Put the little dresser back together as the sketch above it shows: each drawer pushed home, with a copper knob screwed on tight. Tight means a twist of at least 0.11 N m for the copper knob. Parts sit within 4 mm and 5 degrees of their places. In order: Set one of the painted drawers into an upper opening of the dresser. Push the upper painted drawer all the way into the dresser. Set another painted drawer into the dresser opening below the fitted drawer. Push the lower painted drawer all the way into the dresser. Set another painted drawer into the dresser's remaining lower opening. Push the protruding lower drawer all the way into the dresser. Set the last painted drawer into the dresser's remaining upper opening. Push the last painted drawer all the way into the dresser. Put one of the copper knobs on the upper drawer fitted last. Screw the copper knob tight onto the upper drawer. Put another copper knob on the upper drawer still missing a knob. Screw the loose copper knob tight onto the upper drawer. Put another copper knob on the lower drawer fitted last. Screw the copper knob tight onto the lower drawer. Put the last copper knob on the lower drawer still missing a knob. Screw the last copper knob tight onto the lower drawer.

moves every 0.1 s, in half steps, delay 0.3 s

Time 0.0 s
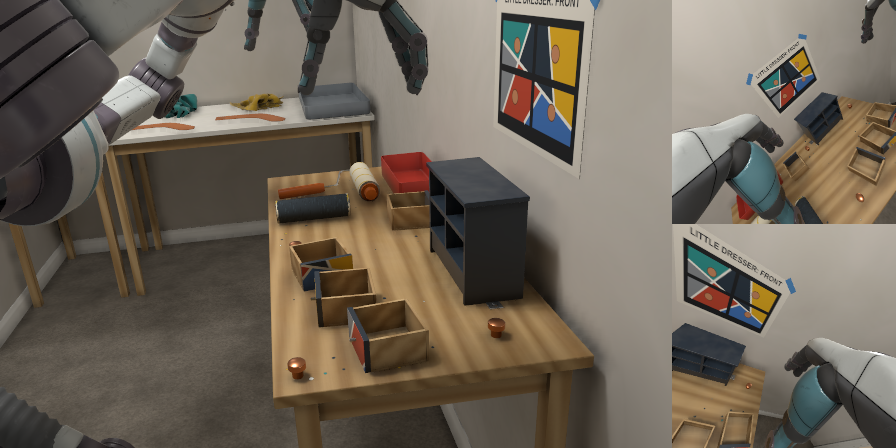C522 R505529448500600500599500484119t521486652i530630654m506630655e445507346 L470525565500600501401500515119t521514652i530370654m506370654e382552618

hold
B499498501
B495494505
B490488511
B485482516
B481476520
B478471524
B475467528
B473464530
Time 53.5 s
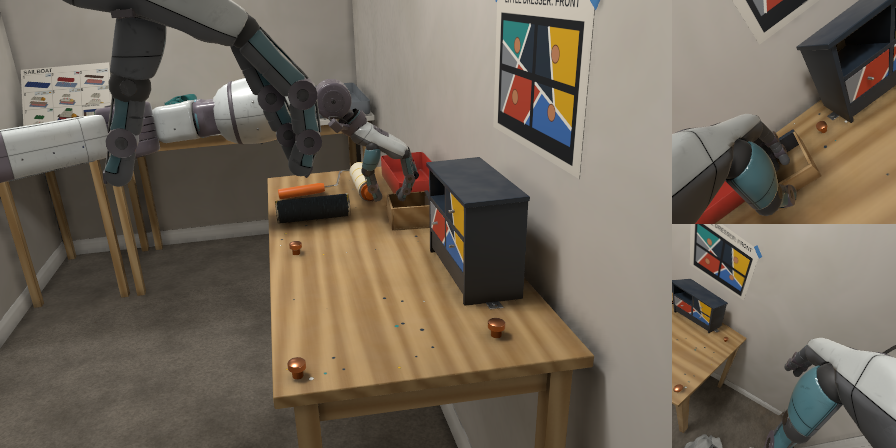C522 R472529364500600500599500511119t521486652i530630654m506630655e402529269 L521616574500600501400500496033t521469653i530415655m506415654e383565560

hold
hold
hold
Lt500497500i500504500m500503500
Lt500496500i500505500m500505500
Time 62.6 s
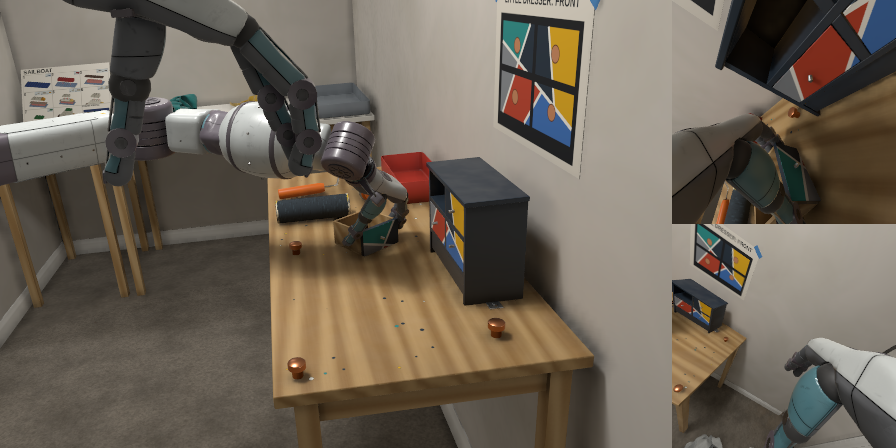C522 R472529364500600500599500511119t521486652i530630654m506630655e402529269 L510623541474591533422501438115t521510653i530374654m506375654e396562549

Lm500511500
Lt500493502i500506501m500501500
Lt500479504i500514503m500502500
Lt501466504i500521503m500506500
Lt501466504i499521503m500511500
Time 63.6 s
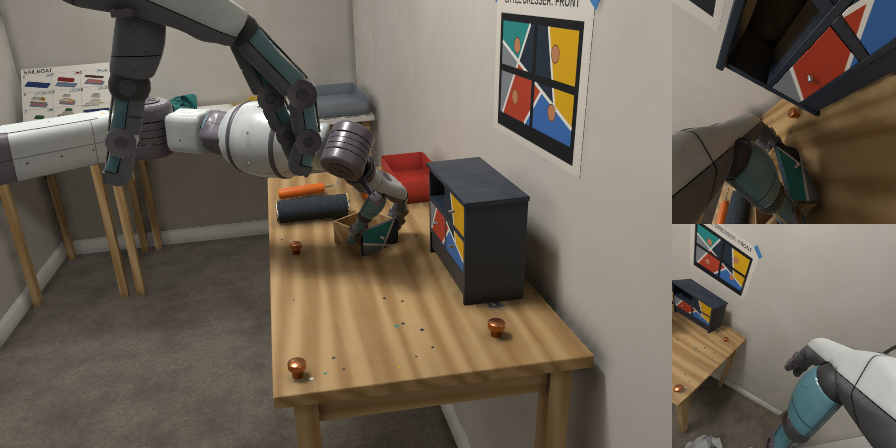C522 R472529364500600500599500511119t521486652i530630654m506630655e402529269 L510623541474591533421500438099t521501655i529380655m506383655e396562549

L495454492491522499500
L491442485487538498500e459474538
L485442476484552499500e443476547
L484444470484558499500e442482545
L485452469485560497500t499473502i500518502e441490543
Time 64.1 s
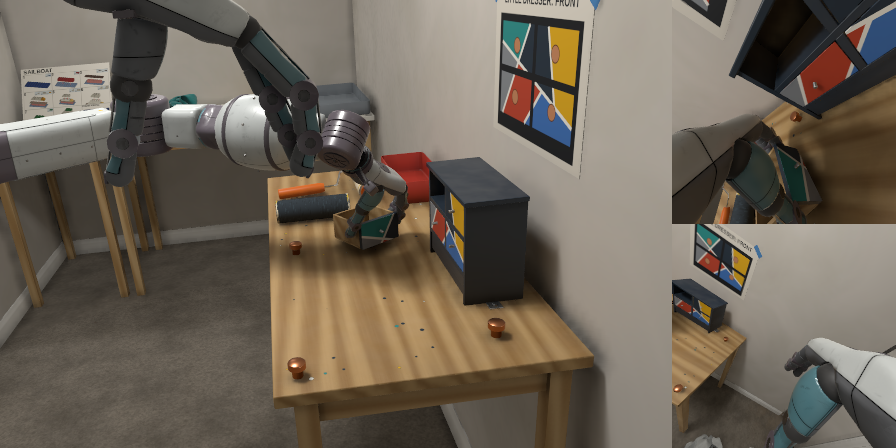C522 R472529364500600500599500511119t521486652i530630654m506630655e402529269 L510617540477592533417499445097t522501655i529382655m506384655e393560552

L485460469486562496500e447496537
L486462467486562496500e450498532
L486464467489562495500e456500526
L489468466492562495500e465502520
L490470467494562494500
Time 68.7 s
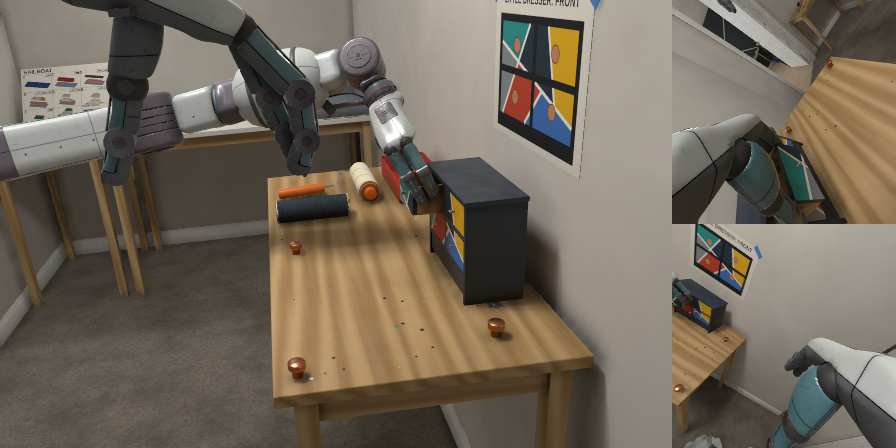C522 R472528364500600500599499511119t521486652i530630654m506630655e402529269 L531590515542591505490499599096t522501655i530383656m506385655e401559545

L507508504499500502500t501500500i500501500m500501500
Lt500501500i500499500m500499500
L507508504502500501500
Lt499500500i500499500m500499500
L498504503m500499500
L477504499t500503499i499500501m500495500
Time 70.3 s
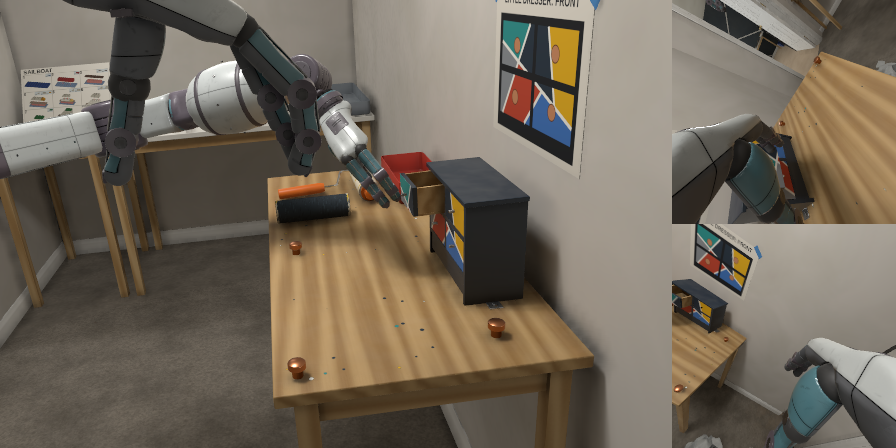C522 R472528364500600501599500511119t521486652i530630654m506630655e402529269 L511594527551585514475499597119t521514652i530371654m506371654e374564566

L556496510
L560492511501498498500m497498500
L559496508m496497500
L556502506m493497500
L549508506
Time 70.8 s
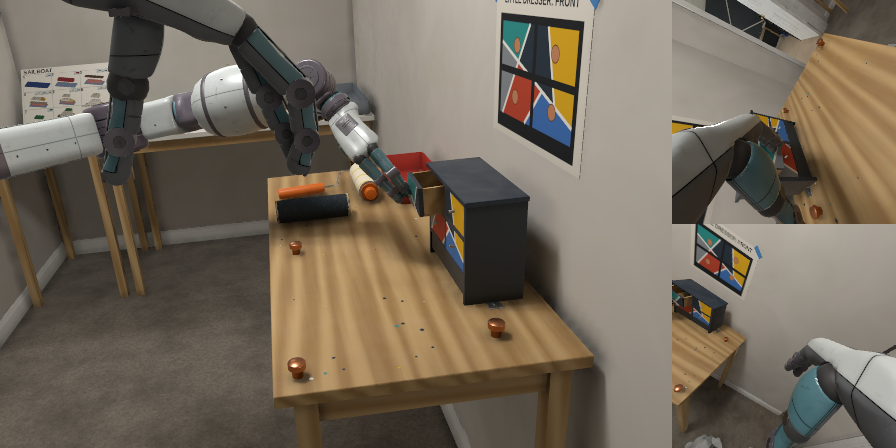C522 R472528364500600500599499511119t521486652i530630654m506630655e402529269 L519595534554582516473500596119t522513652i530371654m511373654e375565565

L540510505m491497500
L533510505m493497501
L522508503m493497501
hold
L518510502
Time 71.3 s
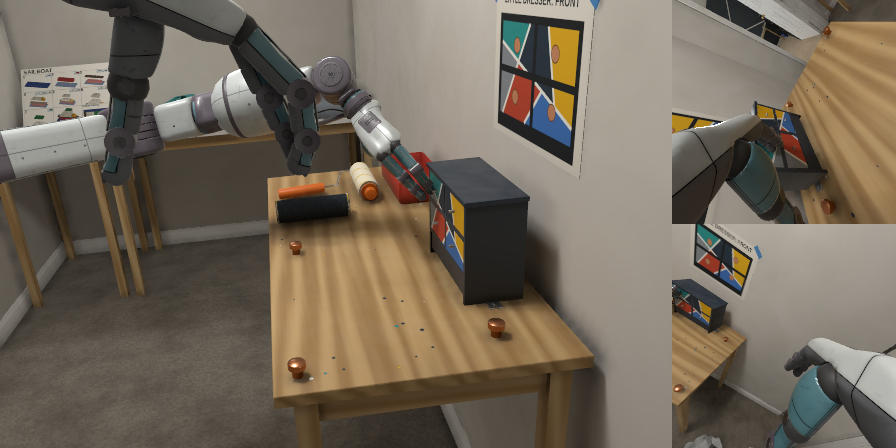C522 R472528364500600500599499511119t521486652i530630654m506630655e402529269 L529595535555582515474500596119t522513652i530371654m510372654e386565558

Lm491497501
Lm490496501
hold
L515510503m489496501
L501510498m488495500e488488511
L486508496e474488521
L480506494m488495499e469496522
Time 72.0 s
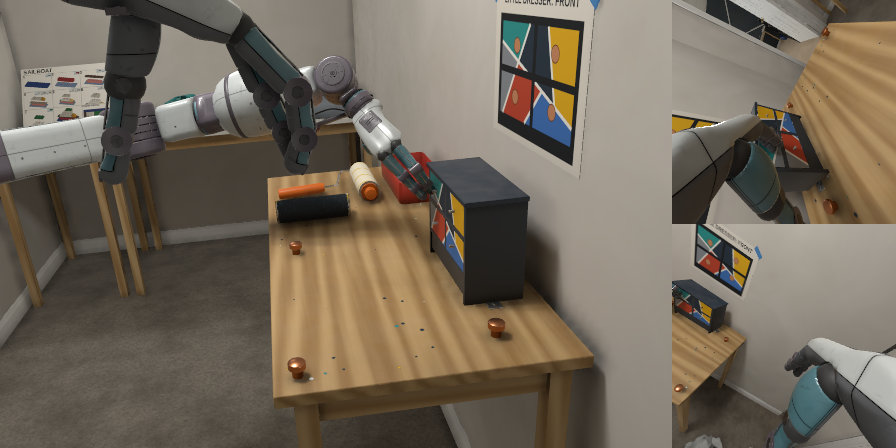C522 R471528364501600500599499511119t521486652i530630654m506630655e402529269 L529595535556582514476500597119t522513652i530371654m510372655e387566557

L478502493
L484498495m494498499
hold
Lm505501500
Lm510502500
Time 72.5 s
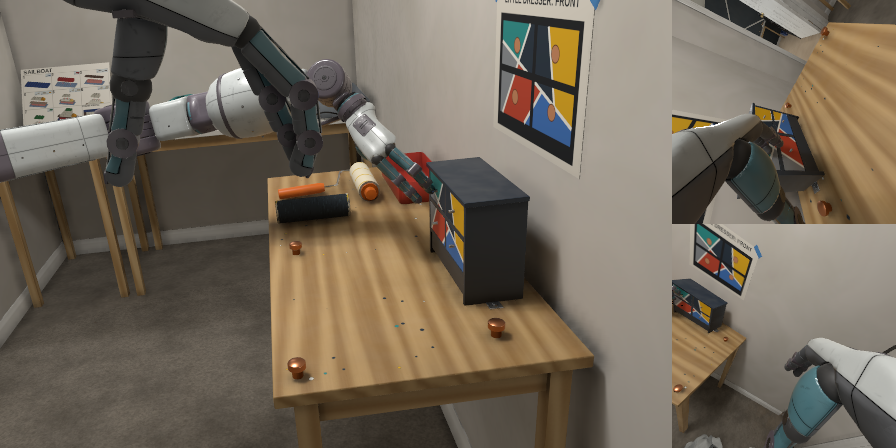C522 R472529364500600500599500511119t521486652i530630654m506630655e402529269 L526596534555582516472500596119t522513652i530371654m497369655e382565561

Lm508502500
Lm506502500
hold
Li501500500
Li502499500m501500500
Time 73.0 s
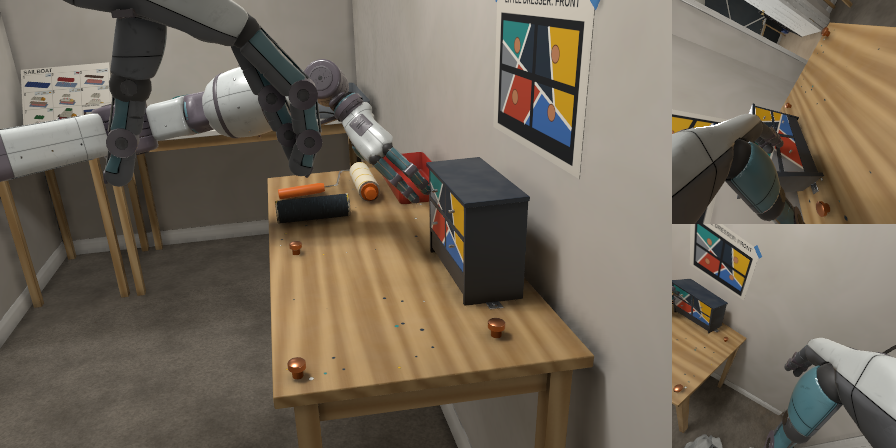C522 R472529364500600500599500511119t521486652i530630654m506630655e402529269 L525596534555582517471500596119t522513652i530371654m503370654e381565562

Lt500501500i503499500m502499500
Li503499500m503499500
hold
hold
hold
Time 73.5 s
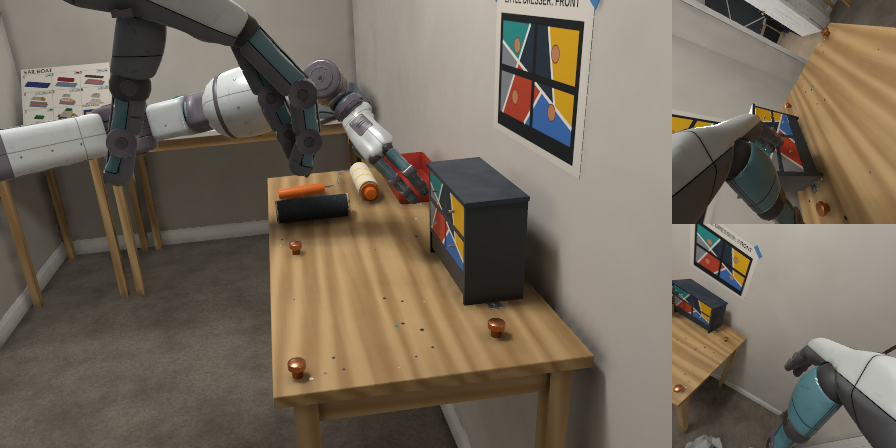C522 R472529364500600500599500511119t521486652i530630654m506630655e402529269 L525596534555582517471500596119t521513652i532370654m507371654e381565562

hold
L479500499499498502500t500497501i500502500m500502500
L459500497498496503500t500493501i500505501m500506500
L446498498494494506500t500490501i500508501m500509500
L441498499490492508500t500489500i500509500m500511500
L440500501488490511500t500490500i500510500m500511500e451492528
L441500502490488512500t500490500i500510500m500511500
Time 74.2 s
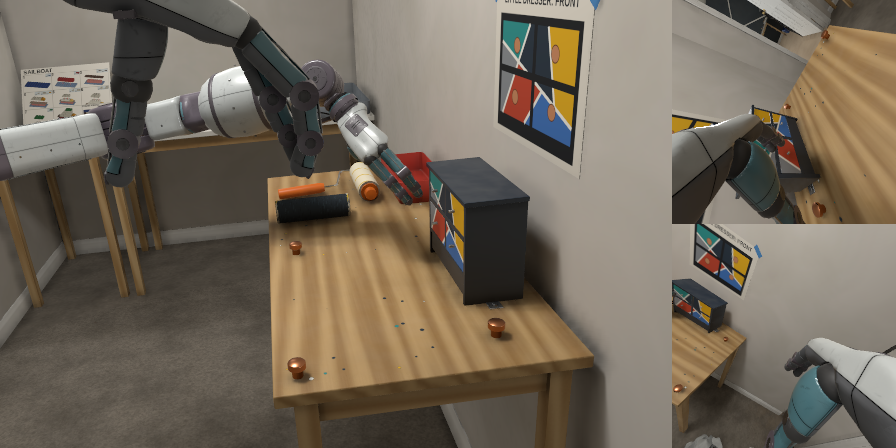C522 R472529364500600500599500511119t521486652i530630654m506630655e402529269 L521596534554583517469500595117t522511653i533373654m509372654e377565564

L443500503488488514500t500490500i500510500m500511500
L442502505486486515500t500489500i500511500m500511500
L441504507486484515500t500488500i500511500m500511500
L441504507486484517500t500489500i500511500m500511500
L442504508488484518500t500490500i500511500m500511500e459488516
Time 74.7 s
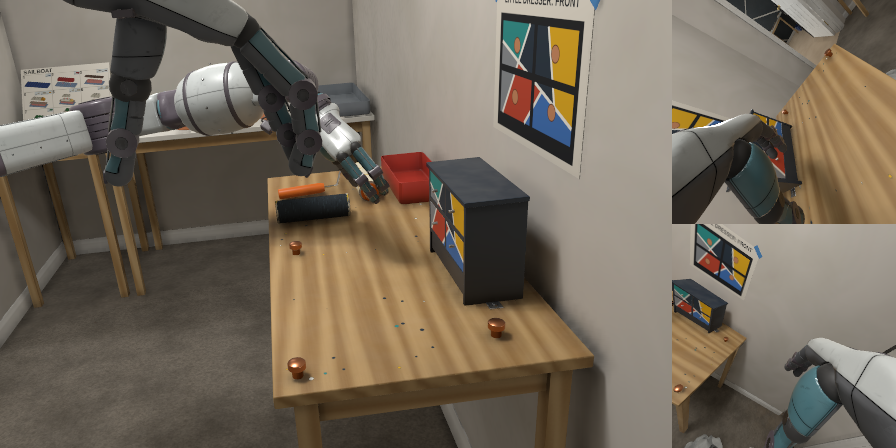C522 R472529364500600501599500511119t521486652i530630654m506630655e402529269 L505596534544588515460505592085t522494653i533388655m509389654e365563571

L443506506488482518500t500491500i500510500m500505500
L443510506488480518500t500498500i500505500m500505500
L442516508487480520500t500498500i500504500m500504500
L446518510489480521500t500502500i500501500m501500500
L447522511489480521500t500492499i500505499m500503499
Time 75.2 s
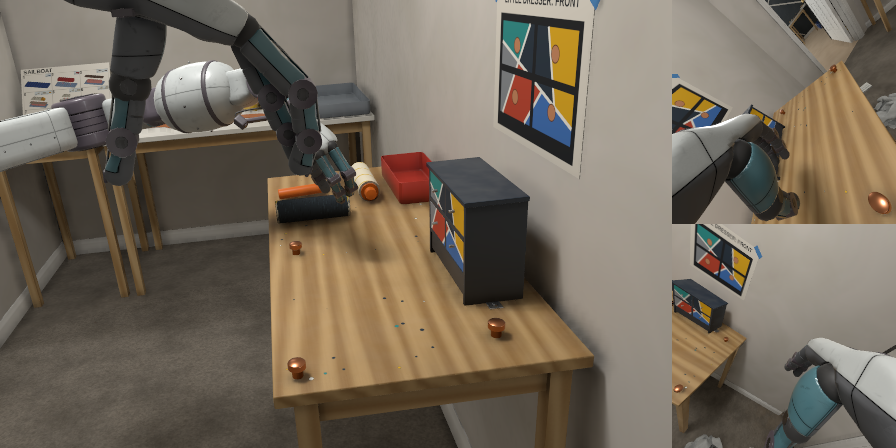C522 R472528364500600501599500511119t521486652i530630654m506630655e402529269 L489597536529595510446508584052t522478653i533406655m509406654e353562576

L451530509490480520500t500499500i500501500m500501500
L457536508492480519500t500498500i500501500m500501500
L467544507494482517500i501498501m500500501
L477548506496486514500
L486546503496492509500
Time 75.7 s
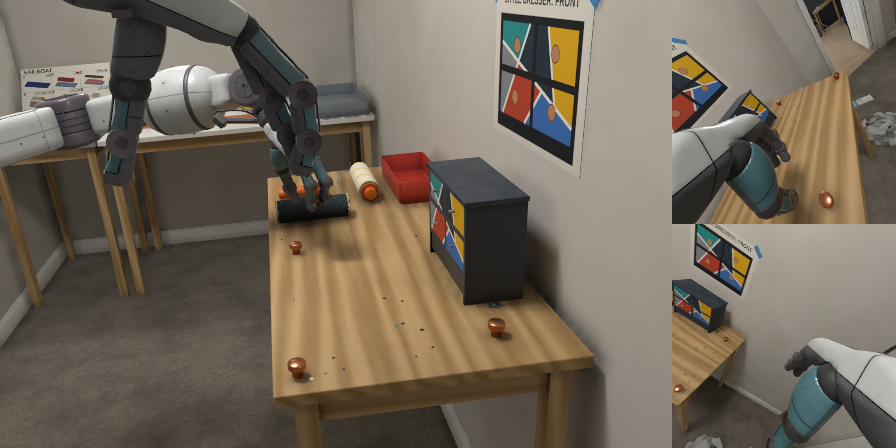C522 R472529364500600501599500511119t521486652i530630654m506630655e402529269 L474603538511599504430505571043t522474653i533411654m509409654e343562579

L494536501e494500501
L499520502
L500504500500500500500
hold
hold
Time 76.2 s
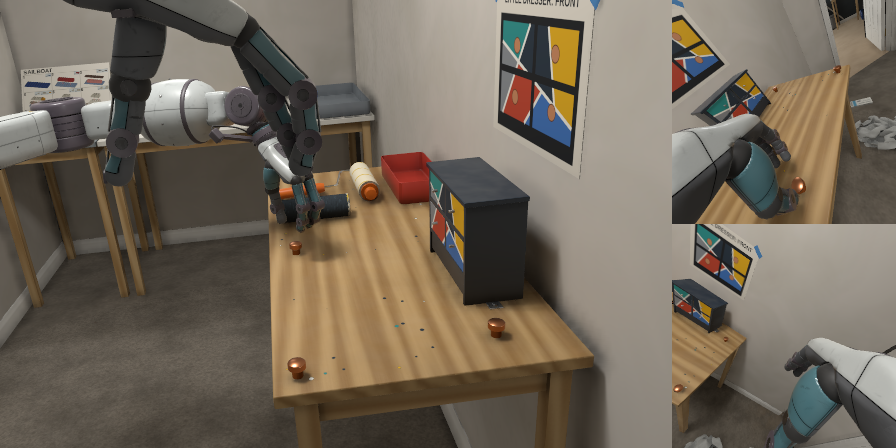C522 R472529364500600500599500511119t521486652i530630654m506630655e402529269 L468614539500600500422500563045t522475653i534409655m509409655e339563579

hold
L503518499
L503534499
L501546498
L500544500
L500538500
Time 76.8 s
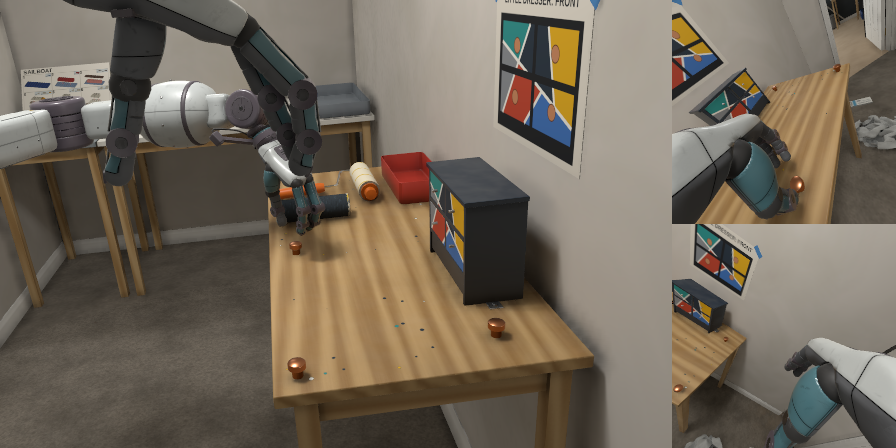C522 R472528364500600500599500511119t521486652i530630654m506630655e402529269 L468615539500600500422500563045t522475653i534409655m509409655e339563579

L500532500
L500518500
hold
hold
hold
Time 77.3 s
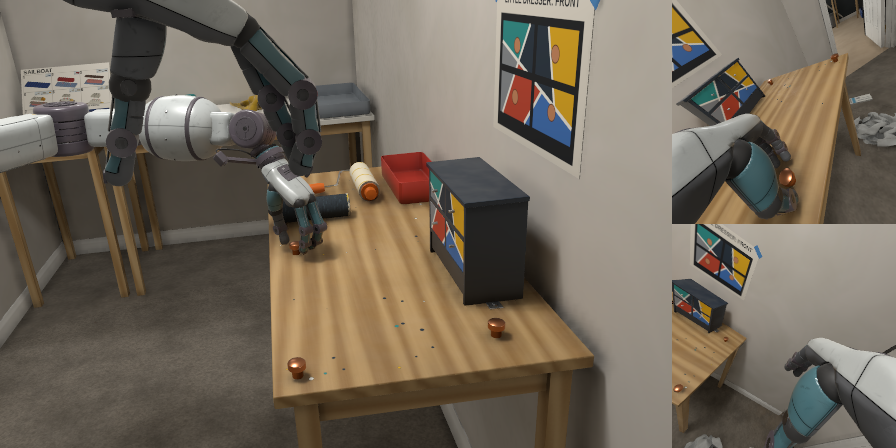C522 R472529364500600500599500511119t521486652i530630654m506630655e402529269 L468626539500600500423500563045t522475653i534409655m509409655e340566579

Lt500497500i500505500m500504500
Lt500493500i500509500m500507500
Lt500490500i500511500m500510500
Lt500489500i500508500m500511500
Lt500490500i499507499m500506500
Lt500497500i499506500m500506500
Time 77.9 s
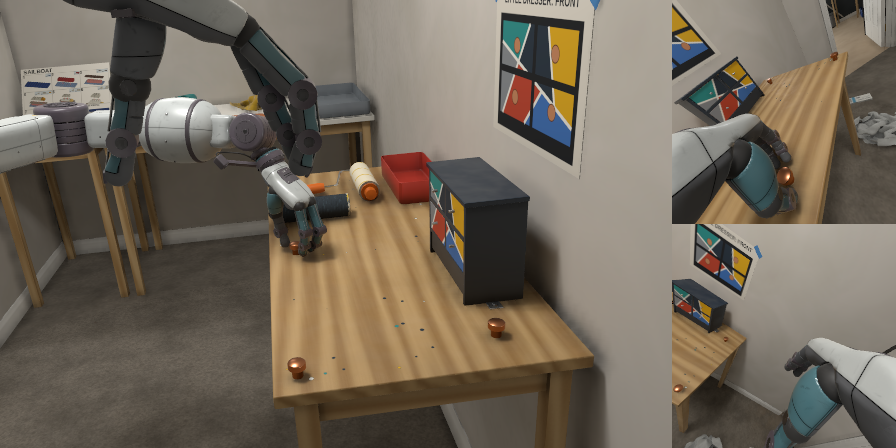C522 R472529364500600500599500511119t521486652i530630654m506630655e402529269 L468627539500600500422500563039t522472653i534413655m509412655e340566579

Lt500501500i500502500m500501500
L500500500500502500500t501490497i499507498m500506497
Lt502477492i498511496m499510495
Lt503472490i498513495m499512494
L500498500m499511495
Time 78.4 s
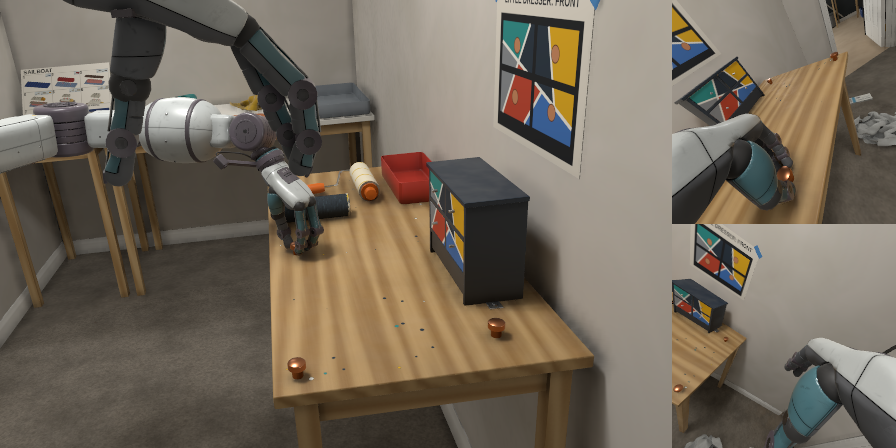C522 R472529364500600500599500511119t521486652i530630654m506630655e402529269 L468627539500600500422500563020t521464654i534423655m509423655e340566579

L500494500501500498500t503473490i498515495m499513495
L502476497502504494500
L506456494502510487500
L513444487505522474500t503475491i498514495
L522444481509534465500t503476492m500511495
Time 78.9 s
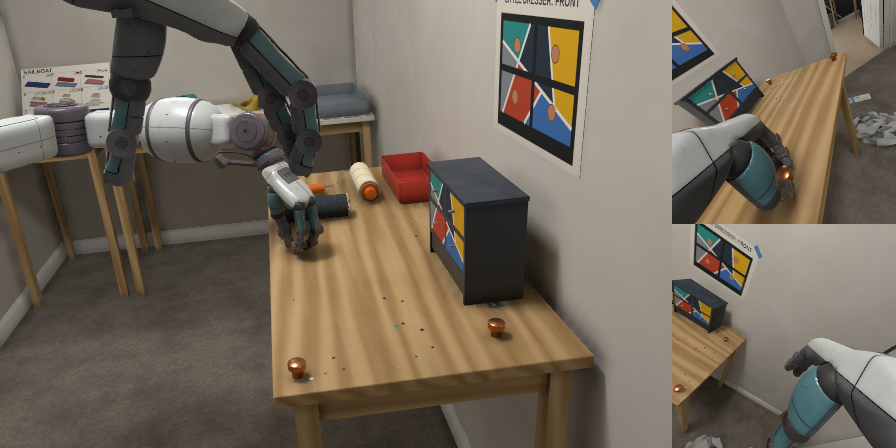C522 R472529364500600500599500511119t521486652i530630654m506630655e402529269 L468626539500600500423500564016t521460652i534424655m509424654e340566579

L530450476515538459500t503478493i498513496m500511496e497496501
L535460475517538459500t502479493i497512496m500510496e503498499
L538466475519538460500t502480493i497511496m500509496e508502498
L539472473522538459500t502481494e514504497
L542474472525536459500t502482495i498510497
